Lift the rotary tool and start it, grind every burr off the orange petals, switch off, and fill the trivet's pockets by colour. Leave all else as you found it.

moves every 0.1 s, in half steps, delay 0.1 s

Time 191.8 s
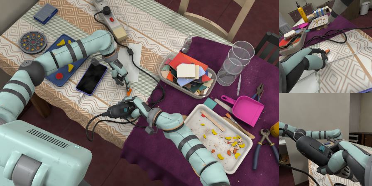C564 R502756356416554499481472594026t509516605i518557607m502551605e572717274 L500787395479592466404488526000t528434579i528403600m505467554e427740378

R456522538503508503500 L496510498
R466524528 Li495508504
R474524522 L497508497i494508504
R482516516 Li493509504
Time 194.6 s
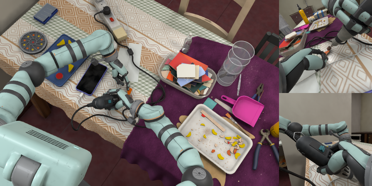C564 R492768366415553497478470593026t509515605i518557607m502551605e562727285 L501786395481592465404490526000t528434579i523409603m505467554e428740378

Li493517503
hold
Li494516503
Li494515502
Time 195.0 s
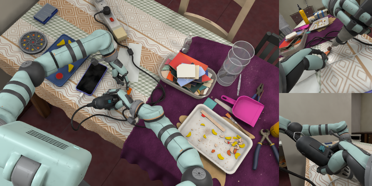C564 R492768366415553498479470593026t509516605i518557607m502551605e562727285 L501786395482592465404490526000t528434579i522410603m505467554e428740378

hold
R501496502500498500500 Li495513502
R501494502e497506503 Li495514502
R501494502500498500500
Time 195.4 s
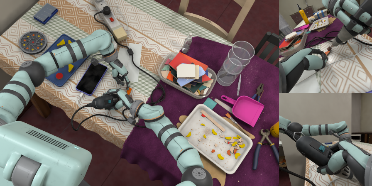C564 R492768366415553497478470593026t509515605i518557607m502551605e561727285 L501786395481592465404490526000t528434579i523410602m505467554e428740378

R502496499500498500500
Li495514503
R499496498 Li495513503
R499496498
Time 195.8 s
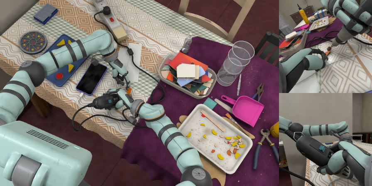C564 R492767366415553496477470592026t509516605i518557607m502551605e561728285 L501786395481592465404490526000t528434579i523411602m505467554e427740378

R499498498 Li495512503
hold
R499496498
Li495511503
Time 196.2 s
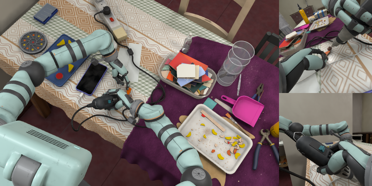C564 R491768366415553496477470592026t509515605i518557607m502551605e561728285 L501786395481592465404490526000t528434579i523411602m505467554e427740378

R500496497
hold
Li495510503
R499496498 Li495509503
